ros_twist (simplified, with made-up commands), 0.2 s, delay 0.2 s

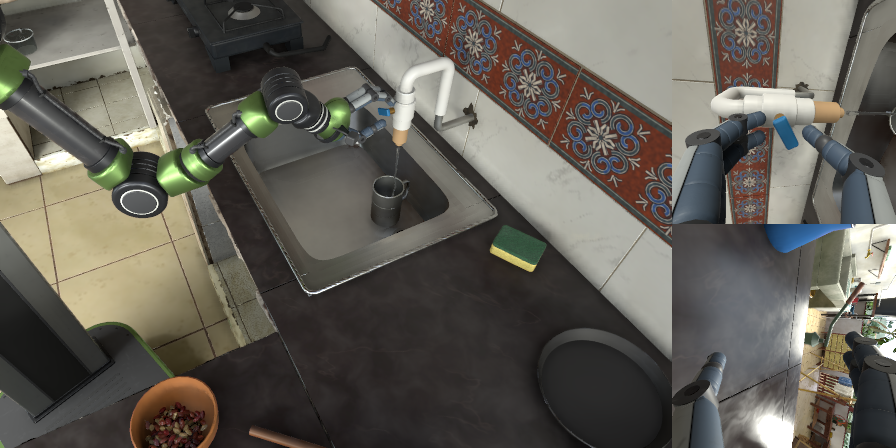R 665 -220 1036, 82 0 -57, 57 0 82, 126, tips 0 -75 146, 12 74 147, -12 74 147. L 440 787 1135, 33 93 -16, -5 -15 -99, 40, tips 0 29 145, 12 -28 147, -12 -28 146. Camera 937 120 1740, -45 48 -76, 73 69 0

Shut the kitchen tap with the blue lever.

right_twist: {linear: {x: 0.000, y: 0.000, z: 0.000}, angular: {x: 0.00, y: 0.00, z: 0.00}}
right_gripper: {position: 0.126}
right_thumb: {thumb_x: 0.000, thumb_y: 0.000, thumb_z: 0.000}
right_index: {index_x: 0.000, index_y: 0.000, index_z: 0.000}
right_middle: {middle_x: 0.000, middle_y: 0.000, middle_z: 0.000}
left_twist: {linear: {x: 0.003, y: 0.008, z: -0.001}, angular: {x: 0.12, y: -0.02, z: 0.00}}
left_gripper: {position: 0.040}
left_thumb: {thumb_x: 0.000, thumb_y: 0.000, thumb_z: 0.000}
left_index: {index_x: 0.000, index_y: 0.000, index_z: 0.000}
left_middle: {middle_x: 0.000, middle_y: 0.000, middle_z: 0.000}
